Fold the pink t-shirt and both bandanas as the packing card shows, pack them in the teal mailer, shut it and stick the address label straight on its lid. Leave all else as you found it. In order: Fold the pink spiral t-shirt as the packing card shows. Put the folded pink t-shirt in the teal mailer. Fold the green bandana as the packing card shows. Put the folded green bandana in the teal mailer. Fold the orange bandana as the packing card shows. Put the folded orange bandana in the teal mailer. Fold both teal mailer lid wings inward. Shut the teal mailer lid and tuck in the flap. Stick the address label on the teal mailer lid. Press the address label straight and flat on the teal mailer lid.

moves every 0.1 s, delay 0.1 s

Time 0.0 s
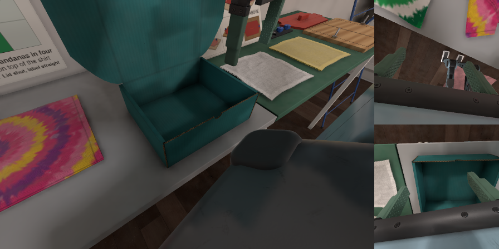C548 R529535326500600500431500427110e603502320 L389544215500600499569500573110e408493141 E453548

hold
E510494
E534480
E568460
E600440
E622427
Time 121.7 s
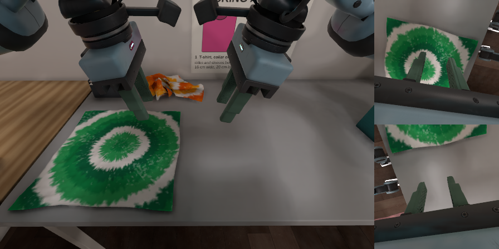C542 R518548312476596513501487599040e600523283 L481549313517598513498514401040e402521282 E500542

B502532500
B502530499
B503529499
B503528499
R500500500 B502526500
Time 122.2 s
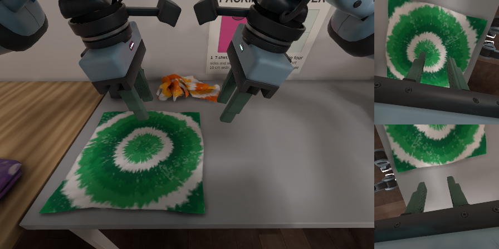C542 R518548312476596513501487599040e600523283 L481549313517598513498514401040e402521282 E500542

B502525500
B502523500
B502522499
B501521499
B501519500
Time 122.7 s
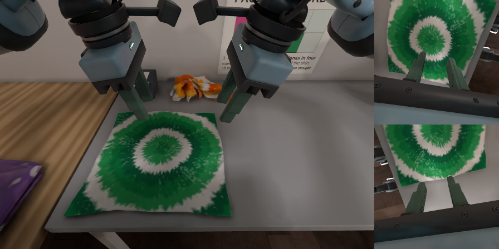C542 R518548312476596513501487599040e600523283 L481549313517598513498514401040e402521282 E500542

B501518500
B502516500
B502514500
B501513500
B500512499
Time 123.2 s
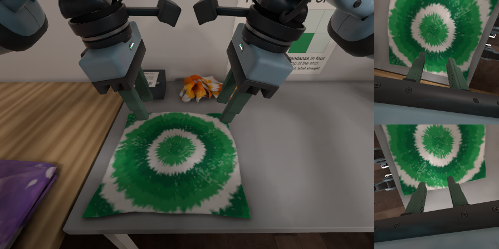C542 R518548312476596513501487599040e600523283 L481549313517598513498514401040e402521282 E500542

B500510499
B501508500
B501506500
B501504500
B500503500
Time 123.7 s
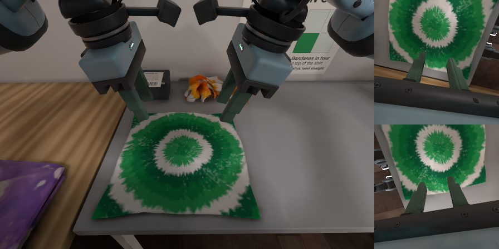C542 R518548312476596513501487599040e600523283 L481549313518598513498514401040e402521282 E500542

hold
hold
hold
R503504508500500499500 L496504509500500501500
R506508517499500498497 L491508518499500501497
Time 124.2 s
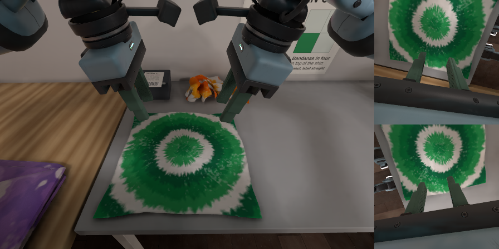C542 R518548313476596513501486599040e599523284 L480549314517598513498514401040e402521282 E500542

R508512526498500497500 L487511525498499502500
R510514531498500496500 L485513530498499503500
R511516534499500496500 L484514534499499503500
R512517536499501496496 L482516536499499503497
R513518537498501495500 L482517537498499503500e509504505
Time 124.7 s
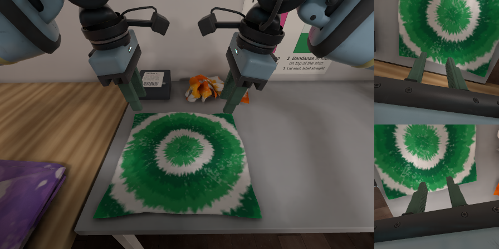C542 R524556330483598510501490599033e595527286 L472556330512599510499510401034e404526284 E500542

R513520537498500495500 L482517537498499503500
R512520535498500495500 L483517536499499503500
R511520532498500495497 L485519532499499504496
R509519527499500496500 L488519527498500503500
R508519522499500496500 L492519521498500503500
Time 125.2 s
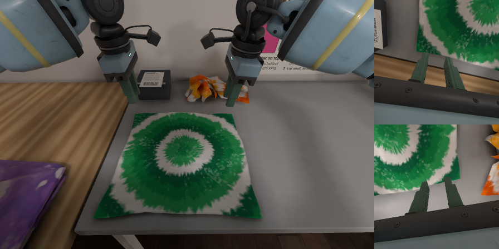C542 R530566348491599505500495600030e586530290 L463566348507600506500506400030e411529288 E500542

R506519517499500497500 L495519516499500503500
R505520514498500497500 L496520512499500503500
R504520512498500497500 L497521511499500502500
R503521511498500497500 L498523510498500502500
R504521509499500497500 L498523508498500502500
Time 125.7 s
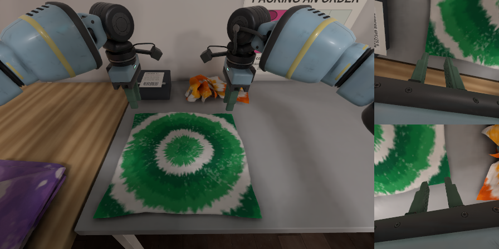C542 R533577356497600502500498600030e578534293 L461577355502600502500502400030e418534290 E500542

R503521508499500497500 L498522507499500502500
R502519506499500498500 L499519505499500502500e507506501
R501517503 L499517503e505504502
R501515501 L500516501
R500513500 L500514500
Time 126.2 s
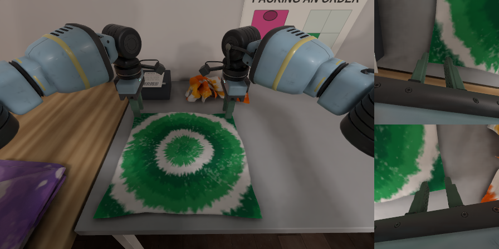C542 R534587358500600500500500600030e574539293 L461588358500600500499500400030e421538291 E500542

R499510500500500500500 L500511500
R500509500 L500508500
L500505500
hold
R500506500
hold
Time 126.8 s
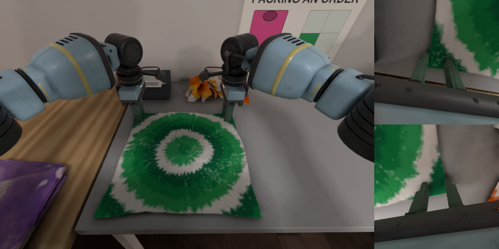C542 R534589359500600500500500600030e574540294 L461591358500600500500500400030e421540292 E500542

R500506500499500500497 L500503500500500500497
R500505500
R500504500 L500503501
R500504500500500500497 L500503501499500500497
hold
hold
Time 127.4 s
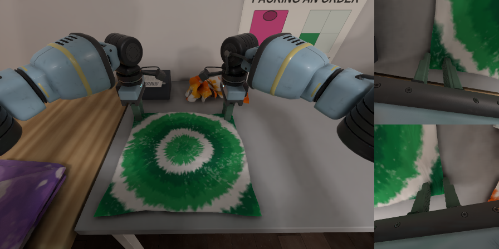C542 R534589359500600500500500600024e574540294 L461591358500600500500500400024e422540292 E500542

R500504500499500500496 L500503500500500500497
hold
L500503501500500500497
hold
hold
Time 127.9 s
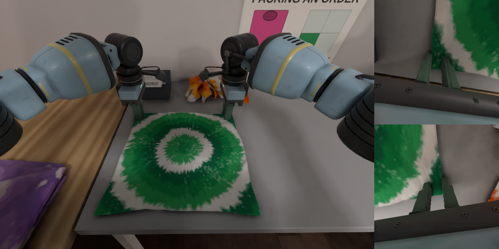C542 R534589359500600500500500600021e574540294 L461591358500600500499500400019e421540292 E500542

R500504500500500500496 L500503500500500500497
hold
hold
R500504500499500500495 L500503501500500500497
hold
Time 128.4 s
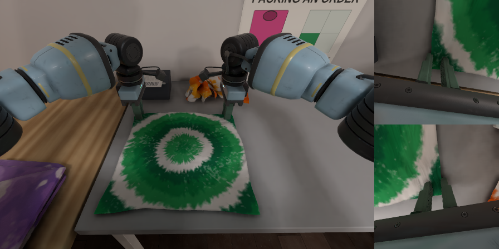C542 R534589359500600500500500600013e574540294 L461591358500600500499500400014e421540292 E500542

hold
R500504500500500500495 L499503501500500500495
hold
R501504501 L500503501499500500497
hold
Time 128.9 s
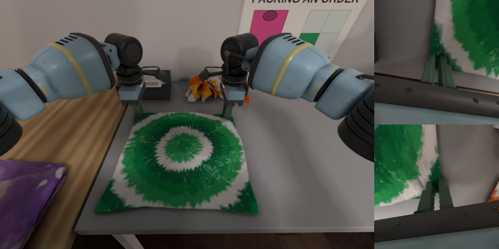C542 R534589359500600500500500600010e574540294 L461591358500600500499500400002e422540292 E500542

L500503500500499500508
hold
L499503501500500500500
hold
L500503500500500500497
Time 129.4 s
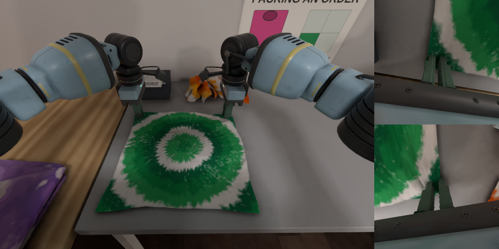C542 R534589359500600500500500600010e574540294 L461591358500600500500500400007e421540292 E500542

hold
L499503501499500500507
hold
R500504500499500500495 L500503500500500500495
R500504500500500500495 L500503500
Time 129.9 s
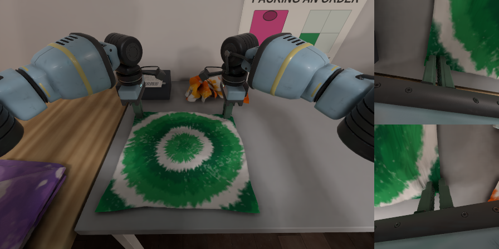C542 R534589359500600500500500600008e574540294 L461591358500600500500500400005e421540292 E500542

hold
R501504501
hold
hold
L500498501
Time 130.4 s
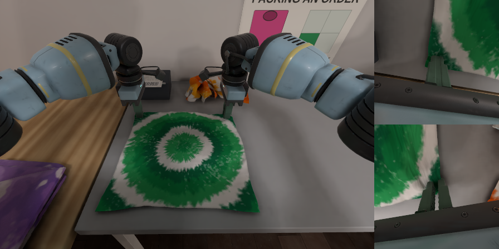C542 R534589359499600501500499600008e574540294 L461591358500600501500501400000e421540292 E500542

L500494501499500501510
L500491500500500500507
L500491500500500500516
L500495500
L502498499500500500520
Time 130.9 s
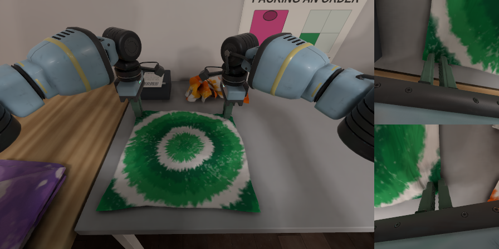C542 R534589359500600501500499600008e574540294 L461587358500600500500500400017e422538292 E500542

L501500497
L500500496500500500513
L501501496
L501501497
L501502498
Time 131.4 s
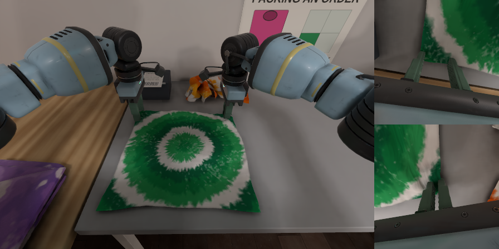C542 R534589359500600500500500600008e574540294 L461587356500600500500500400044e420539291 E500542

L500503500
L500506500
L500507500500500500503
L500509500
L500509501
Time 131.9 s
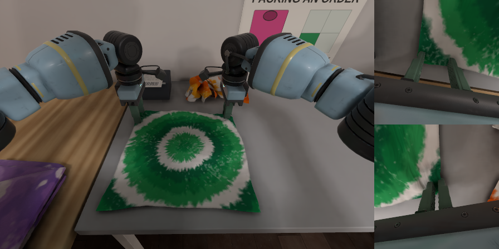C542 R534589359500600500500500600008e574540294 L461590356500600500500500400047e419540291 E500542

L500507501
L500504500500500500497
hold
hold
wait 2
L500503501500500500497
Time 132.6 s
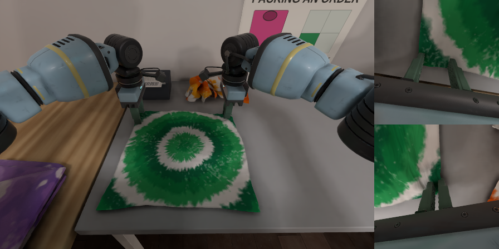C542 R534589359500600501500499600008e574540294 L461591355500600500500500400044e419541291 E500542

L500503500500500500504
L500503499500500500506
L500503499500500500505
L500503498
L500503498500500500495
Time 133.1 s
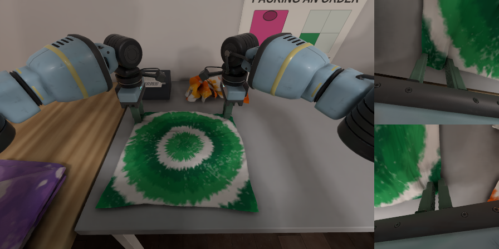C542 R534589359500600501500499600008e574540294 L461591355500600500500500400033e418541291 E500542

L500503498
L500503498500500500496
L500503497
L500503497500500500495
L500503497e496497499
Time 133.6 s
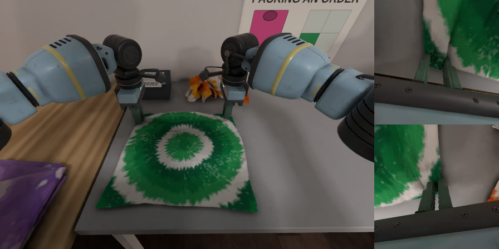C542 R534589359500600501500499600008e574540294 L461591353500600500500500400019e416541290 E500542

L499503498499500501496
L500503497
L500503497500500500494
L500503497
L499504497
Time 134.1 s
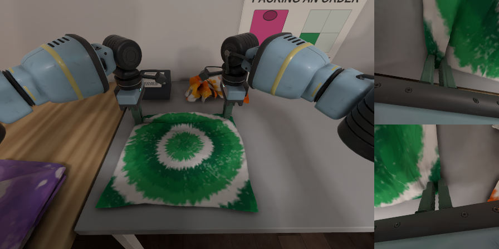C542 R534589359500600501500499600008e574540294 L461591352500600501500501400008e415540290 E500542

L499503497499500500495
hold
L500503499
hold
hold
hold
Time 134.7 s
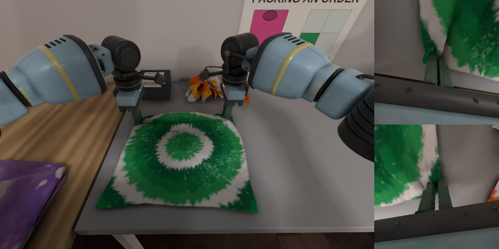C542 R534589359500600501500499600008e574540294 L461591351500600500500500400002e414540290 E500542

R500499498 L499499498500500500500
R500493496 L499494496
R500486494501500500500 L500488494501500500500
R500482493502500500500 L500483493502500501500
R500480492502500500500 L499482493502500500500
R500480491502500500500 L499483492502500500500
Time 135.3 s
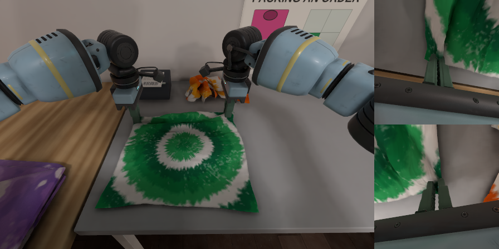C542 R534583356500600502500498600007e579537293 L461585348500600502500502400002e410537288 E500542

R499479487502500500500 L499484489502500500500
R499477484503500500500 L499483487502500500500
R499476481503500500500e518486493 L500482485503500500500
R499476479503500500500e517484493 L500483485503500500500
R499479481503500500500 L499485486503500500500
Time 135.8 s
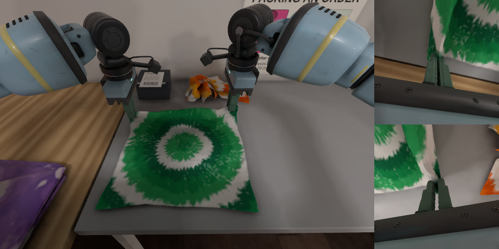C542 R533571347500600508500492600007e587530290 L461576341500600508500508400002e404533285 E500542

R500484486502500500500 L499489489502500500500e490493494
R500491492 L500494494e496493497
L500498498500500500500
hold
L500501501
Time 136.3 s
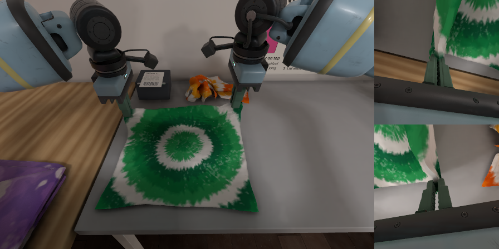C542 R533565342500599510500490599007e590527288 L460572337500599510500510401002e401531284 E500542

hold
hold
hold
R500495492501500500500 L499497494501500500500
R499490482503500500500 L499493487503500500500
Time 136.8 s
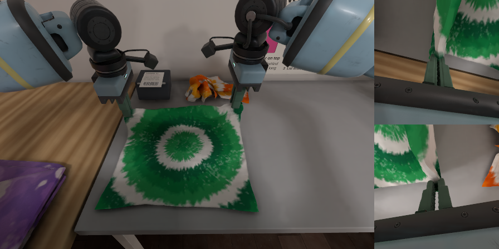C542 R533565341500599510500490599007e591527288 L460572337500599511500511401002e401531283 E500542

R499486474504500500500 L499489481504500500500
R498485470504500500500 L499489478504500500500
R498487469504500500500 L499491477504500500500
R499491469504500500500 L498493477504500500500
R499497469504500500500 L498497477504500500500
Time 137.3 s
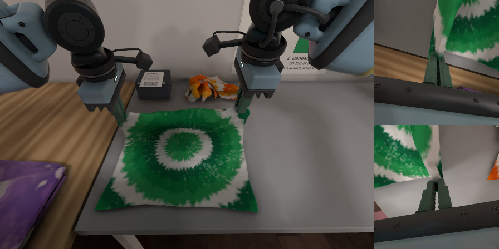C542 R532558325500598519500481598007e600524284 L460566325500598519500519402002e393529279 E500542

R499502469504500500500 L499502477504500500500
R499507470504500500500 L499505477505500500500e488498491
R498510471504500500500 L499507477505500500500
R498512472504500500500 L499509478505500500500
R499513474504500500500 L498510480505500500500
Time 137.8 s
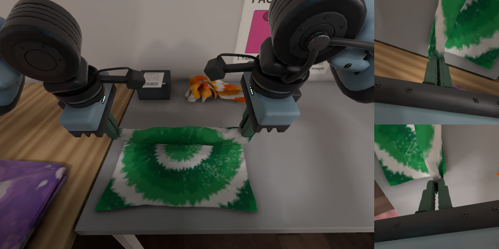C542 R531562309500596527500473596007e605525281 L459569313500596529500529404002e386529274 E500542

R499514476503500500500 L499511482505500500500
R499515478503500500500 L499512484505500500500
R499518481503500500500 L499514485504500500500
R499520482503500501500e502504499 L499515486504501500500
R499520484502500501500 L499516488504501500500
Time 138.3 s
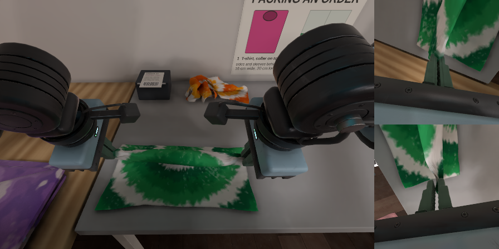C542 R531571298500594534500466594007e608527280 L458576304500593537500537407002e383533271 E500542

R500520486502500500500 L499516489504500500500
R500521487502500500500 L500516491504500500500
R500521489502500500500 L500516492504500500500e499506499
R500519491502500500500 L500515493504500500500e499504499
R499516493502500500500 L500512495503500500500
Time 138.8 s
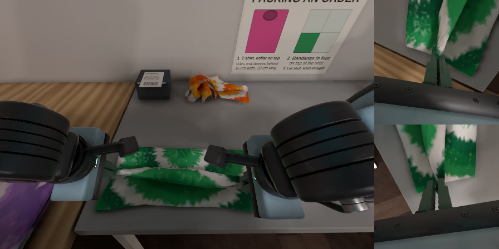C542 R531582292500593538500462593007e607532281 L458585299500590544500544410002e381537270 E500542

R500510496 L500508497
hold
hold
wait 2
R500500500 L500500500
R500500500500500500510 L500500500500500500510
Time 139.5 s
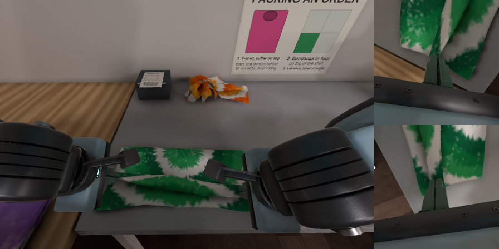C542 R531585291500592539500461592000e607533282 L458587299500589545500545411002e381538271 E500542

L500500500500500500508
R500500500500500500515 L500500499500500500511
R500499499 L500499499
R500499499499500500510 L499499499499500500512
R499499499 L499499499
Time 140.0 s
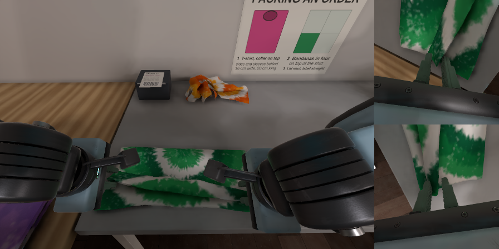C542 R531585290500592538500462592030e607533282 L458586298500590545500545410030e381538270 E500542

R499499500499500500503 L500498500499500500503
R500495500 L500494500499500500500
R501489501499500500503 L500490500498500500503
R501484502498500500500 L500484500496500500500
R501480503497500500504 L501480501495500500504
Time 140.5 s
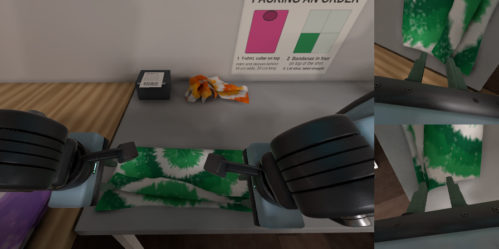C542 R531580291500593536500464593036e607531281 L458582298500591541500541409036e381535270 E500542

R501482504496501500500 L501481502495500500500
R501486505496501500500 L501486502494500500500
R501493509495500500500 L501493505493500500500
R502498514494500500500 L501499510492500500500
R503502521492500500500 L502502516490500500500
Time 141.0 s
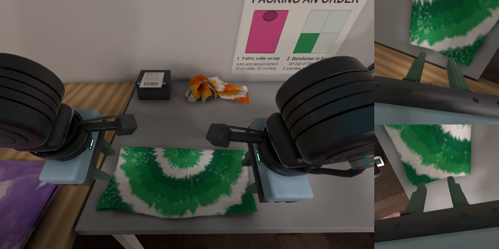C542 R532574295500596527501473596040e608529280 L459576301500595530500530405040e383532272 E500542

R503503527490500500503 L502502521489500500503
R503504530490500500500e496504503 L503503525489500500500e514500511
R503504531490500500500 L503504526489500500500e514500511
R503504529490500500500 L502504524490500500500
R503506525491500500500 L501505520490500500500
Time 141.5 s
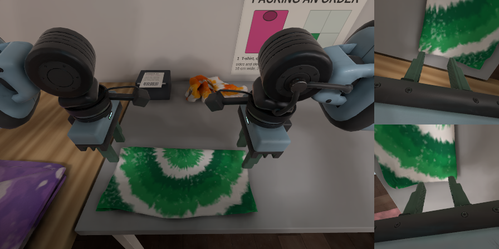C542 R533576310499600508501492600043e606532282 L460578313500600509500509400043e390533277 E500542

R502509519492500499500 L501508516491500500500
R502513514493500499500 L501513512493500500500
R501516511494500500500 L501516509495500501500
R501516508496500500500 L500516507496500501500
R501511504498500500500 L500510504497500500500
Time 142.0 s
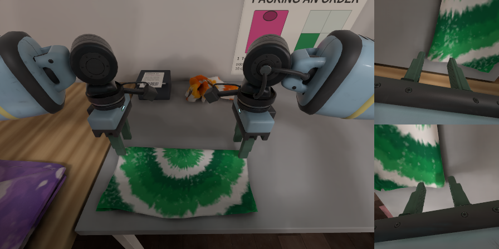C542 R534583318500600495501505600043e601537285 L460584319500600496499496400043e395537281 E500542

R500504502 L500504501
hold
hold
R497497496501503501500 L502497501500503500500
R495494492502507501500 L505494501500507499500
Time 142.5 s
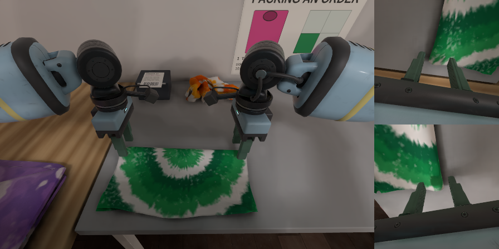C542 R534584318499600496502504600043e602537285 L461585320500600494498494400043e396538282 E500542

R493491488502510501500 L507492501499510499500
R492490486503512501500 L508491502499512499500
R491489484504514501500 L510489503498514499500
R490488483504515501500 L510487502498515498500e511492505
R489488482504516501500e499488499 L511487502498516498500
